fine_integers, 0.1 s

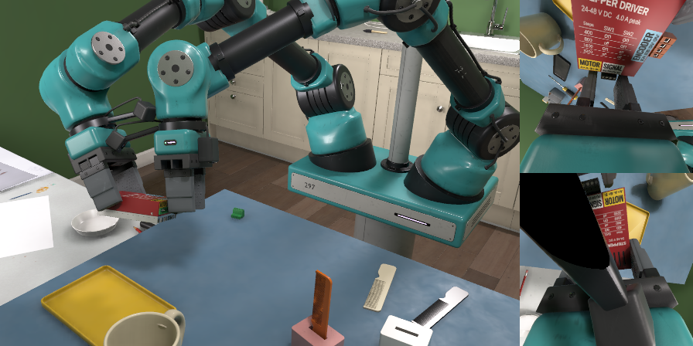R 789 -106 130, 11 59 -80, 85 36 38, 66. L 744 -12 133, 28 29 -92, -85 -36 -37, 29. Camera 1186 463 478, -72 -55 -42, -61 79 1
78857,-10588,13031,-14199,-23972,-8707,6587,74358,-1192,13308,-23030,14775,-1179,2941

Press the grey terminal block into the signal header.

78860,-10622,13108,-14197,-23946,-8733,5589,74366,-1043,13308,-23001,14870,-1317,2941
